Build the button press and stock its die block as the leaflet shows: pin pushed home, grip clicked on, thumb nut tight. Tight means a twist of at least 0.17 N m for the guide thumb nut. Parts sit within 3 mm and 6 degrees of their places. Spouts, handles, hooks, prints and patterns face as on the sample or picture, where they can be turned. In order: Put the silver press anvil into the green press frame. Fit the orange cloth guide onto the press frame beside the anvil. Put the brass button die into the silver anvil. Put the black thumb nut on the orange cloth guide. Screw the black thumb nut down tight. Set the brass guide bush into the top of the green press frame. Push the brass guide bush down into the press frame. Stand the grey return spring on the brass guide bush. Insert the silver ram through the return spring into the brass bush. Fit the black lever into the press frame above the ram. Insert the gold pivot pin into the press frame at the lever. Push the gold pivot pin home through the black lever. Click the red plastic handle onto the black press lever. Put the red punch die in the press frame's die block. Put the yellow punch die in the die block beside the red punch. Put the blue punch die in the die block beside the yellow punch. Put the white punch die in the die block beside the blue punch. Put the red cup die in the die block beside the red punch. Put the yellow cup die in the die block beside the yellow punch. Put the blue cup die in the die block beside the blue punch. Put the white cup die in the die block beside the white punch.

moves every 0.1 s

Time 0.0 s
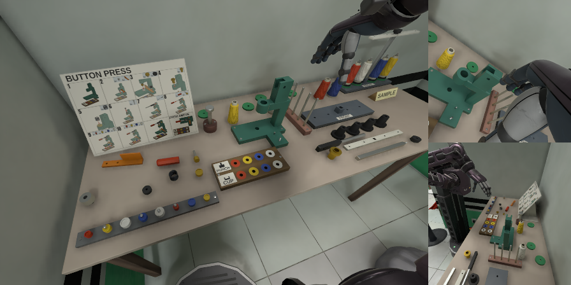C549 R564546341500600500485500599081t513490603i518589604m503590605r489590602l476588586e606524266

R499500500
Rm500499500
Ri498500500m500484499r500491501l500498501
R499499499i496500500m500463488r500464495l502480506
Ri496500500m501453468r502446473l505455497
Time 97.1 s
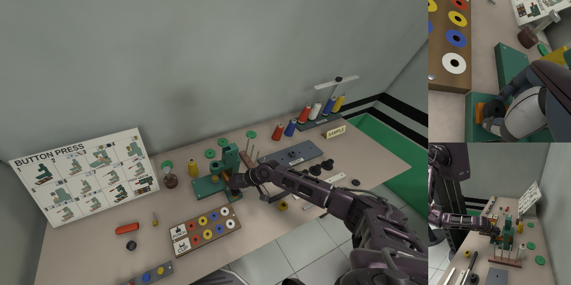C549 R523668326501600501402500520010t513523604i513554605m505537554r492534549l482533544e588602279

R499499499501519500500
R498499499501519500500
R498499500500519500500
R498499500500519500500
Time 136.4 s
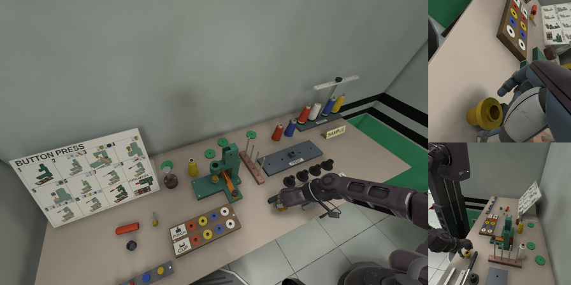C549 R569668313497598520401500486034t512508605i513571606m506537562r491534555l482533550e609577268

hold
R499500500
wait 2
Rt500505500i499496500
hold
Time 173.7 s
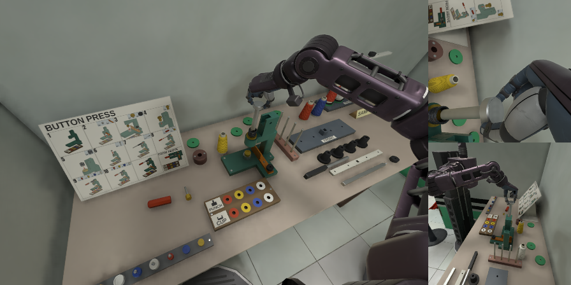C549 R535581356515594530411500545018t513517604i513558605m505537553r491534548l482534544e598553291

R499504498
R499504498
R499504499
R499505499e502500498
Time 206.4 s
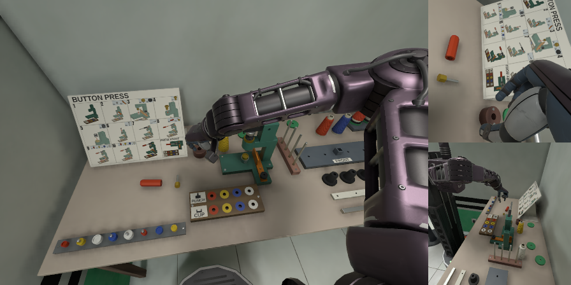C549 R491603327511599513410504544021t513516604i513563605m506536562r491533556l482533550e572538307

R477514487501481498500
R477516488501480498500
R475520489501480498500
R473525491501481498500
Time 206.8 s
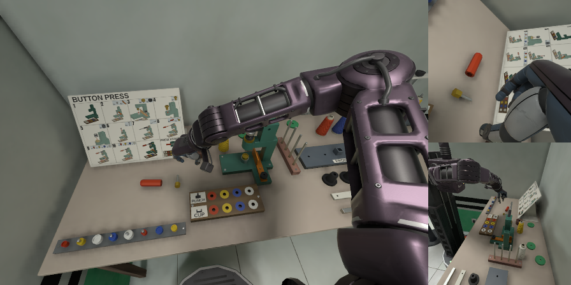C549 R481610323510598518402507518021t513516604i513563605m506536562r491533556l482533550e563540311

R471531493501481499500
R470535496501481499500
R472538497502483499500e466521508
R476539499502486499500e469522506
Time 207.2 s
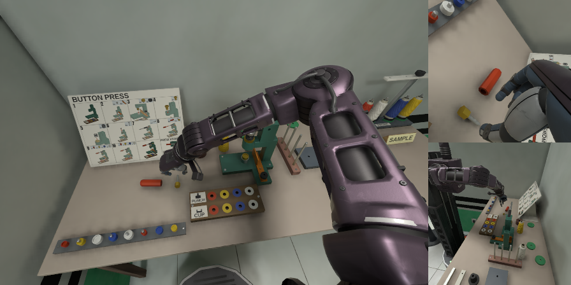C549 R470625321507597521401509493021t513516604i513563605m506536562r491533556l482533550e550547315

R482535500501490500500e477521503
R489530501501493500500e485520502
R495524501e490516501
R498516501
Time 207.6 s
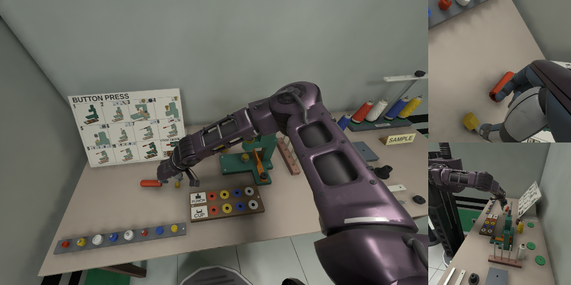C549 R466637322506597523402509484021t513516604i513563605m506536562r491533556l482533550e542555316

R500511500
R500503500
hold
hold
hold
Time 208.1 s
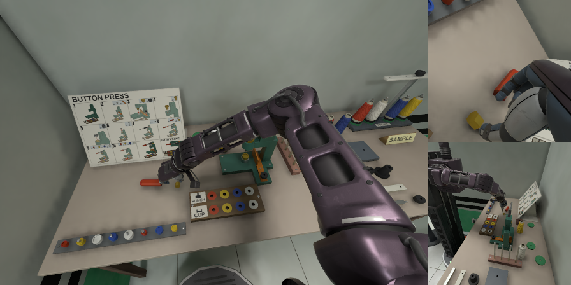C549 R466639322505597523402509485021t513516604i513563605m506536562r491533556l482533550e542557316

R500503500
R500507501
R500513502
R500517503
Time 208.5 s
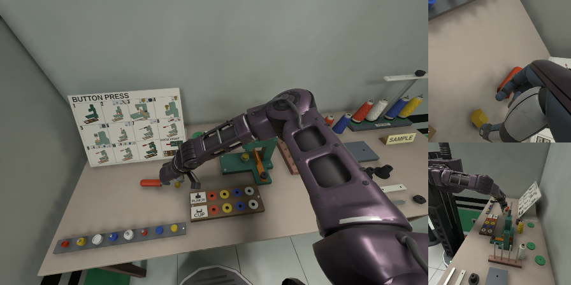C549 R466642323505597523402509485021t513516604i513563605m506536562r491533556l482533550e541559316

R500519504e499517499
R500518504e502520498
R500513502e503517498
R500508501
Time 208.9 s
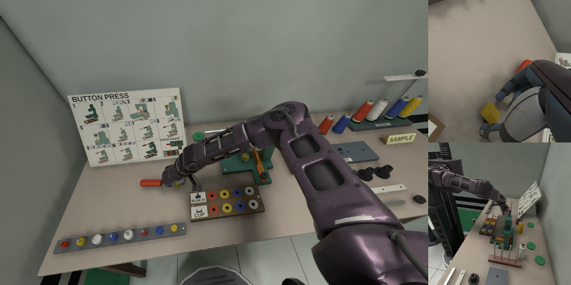C549 R467649325505597523402509485021t513516604i513563605m506536562r491533556l482533550e541566315

R500504500
hold
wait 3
R500500500
hold
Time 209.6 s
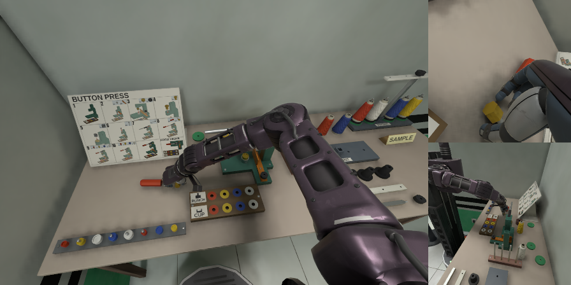C549 R467649325505597523402509485021t513516604i513563605m506536562r491533556l482533550e542567315

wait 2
Rt500505500i500496500
hold
Rt500505500i500496500
Rt500504500i500496500
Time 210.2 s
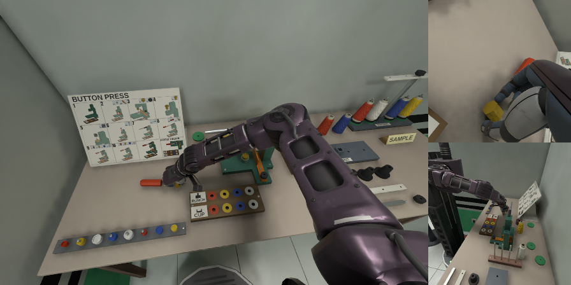C549 R467649325505597523402509485015t513520604i513559605m506536562r491533556l482533550e542567315

Rt500504500i500496500
Rt500504500i500496500
Rt500504500i500495500
Rt500504500i500495500
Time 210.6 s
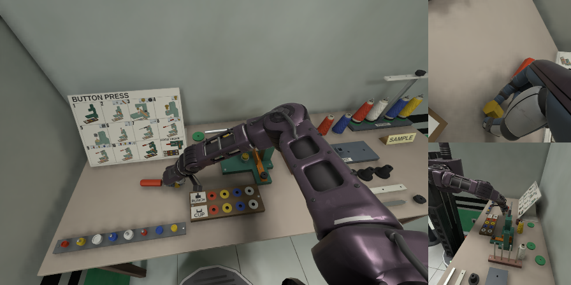C549 R467649325505597523402509485009t513524605i513555605m506536562r491533556l482533550e542567315

Rt500502499i500497499
Rt500509497i501492497m500500499r500501498l500500499
Rt501516495i502486495m500500497r500500497l501500498
Rt502518494i503484494
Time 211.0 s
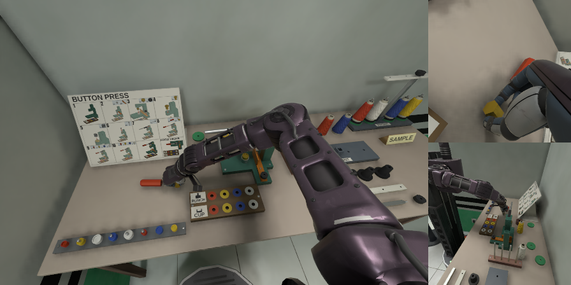C549 R467649325505597523402509485007t513525604i513553605m506536561r492534554l482533549e542567315

R499499499m500500497r500500498l501501498
R499497499m500500497r500500498l501500498
R502493500r500500498
R507488501m500500497r500500498l500500498
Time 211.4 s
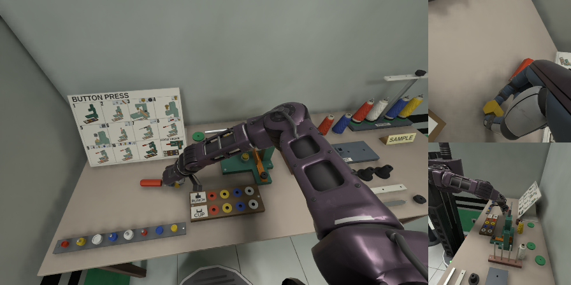C549 R467648325505597523402509485006t513526604i514553605m506536557r492534552l483533547e542566315

R516484504
R525480507m500500497r500500498l500500498
R534478509500500501500
R540476509r500501498l500501498
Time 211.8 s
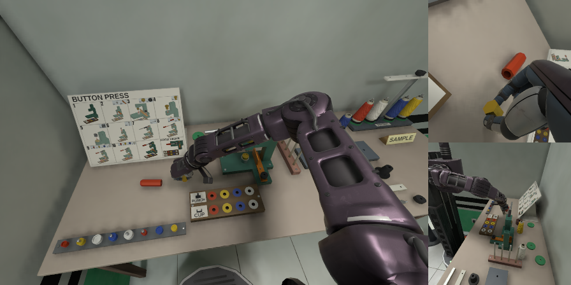C549 R477641328505597523402509485006t513526604i514553605m506536554r492533550l482533545e552559315

R544474507500500503500m500501499r500501498
R547473504501500504500e554486484
R547473500501500506500e558491478
R547473497502500507500e559493472
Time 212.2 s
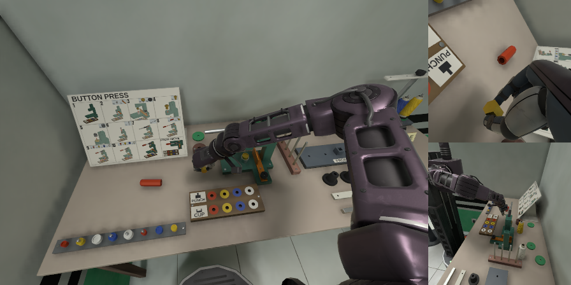C549 R495630331499597524401503485006t513526604i514553605m506537553r492534548l482534543e573553309

R547472495502501508500e557498466
R547473494501501508500m500501499r500501499l500501499e556503460
R546472494501500509500e551506456
R546472494502500509500
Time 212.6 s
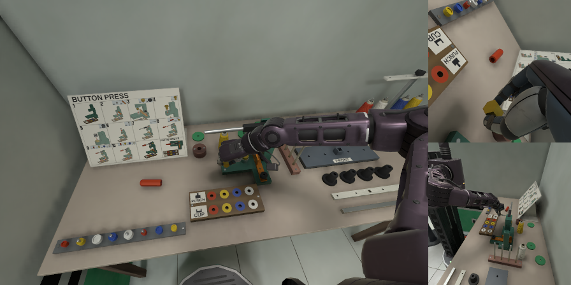C549 R514619329487596526401491486007t513526604i514553605m506538553r492535547l482535543e595553294

R547473495502500508500
R547473497501500508500
R547473499501500507500
R546474501501501507500
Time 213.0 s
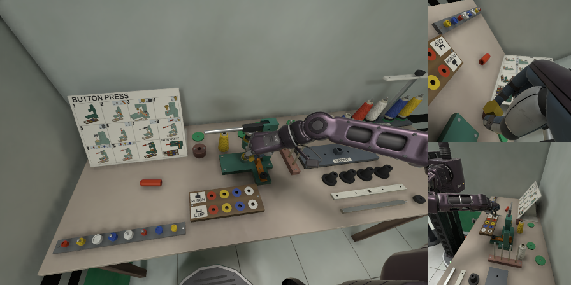C549 R533608328477593529403480486007t513526604i514553605m506538552r492535547l482535542e609556275

R541477504501501506500
R533482508501500504500
R523488512501500503500
R513493515
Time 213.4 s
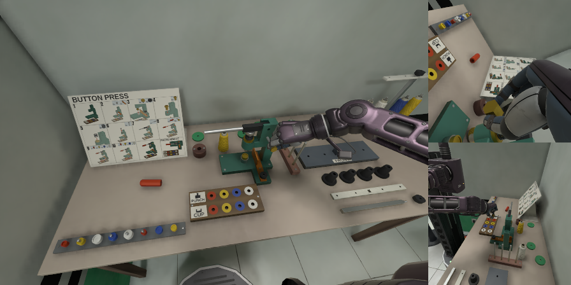C548 R547600331470590530405473486007t513526604i514552605m506538552r492535547l482535542e613557267

R505497514
R501500511
R499501506
hold
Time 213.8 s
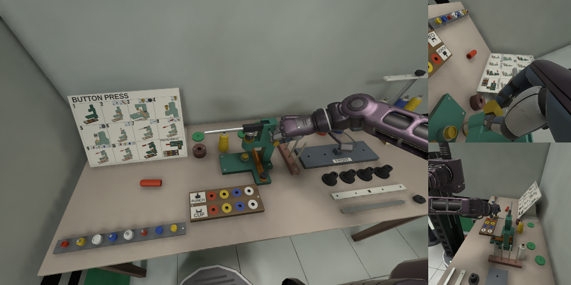C549 R549600336470590530405473486007t513526604i514552605m506538552r492535547l482535542e612557270

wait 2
R499499500
R499499501501500500500
R499500502502501501500
R499501502502502501500
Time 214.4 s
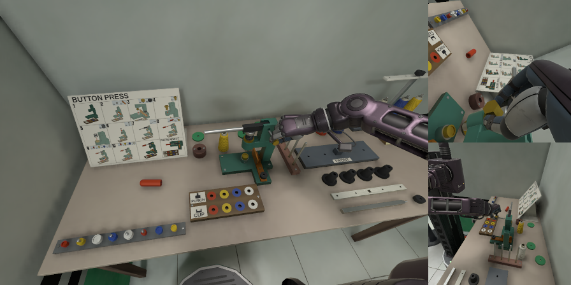C549 R549600336469590532405472486007t513526604i514552605m506538552r492535547l482535542e612557270

R499501502502502501500
R499500502502501501500
R499500502
R498500504501501500500
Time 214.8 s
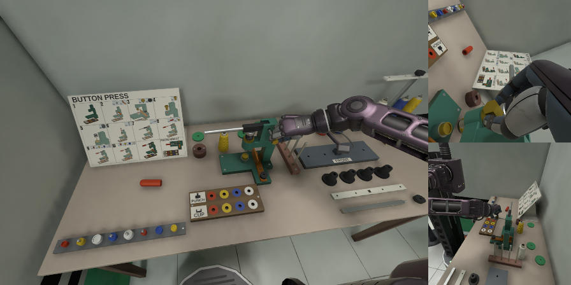C549 R549600338469589534405471488007t513526604i514552605m506538552r492535547l482535542e612557269

R498499505
R498499505
hold
R499500503
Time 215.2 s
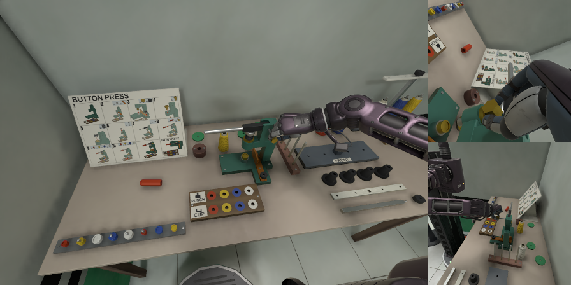C548 R548600339469588535405471488007t514526604i514552605m506538552r492535547l482535542e611557271

hold
hold
hold
R499500501
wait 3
Rt500510497i500491497r500501500
Rt500502500i500498500r500501500
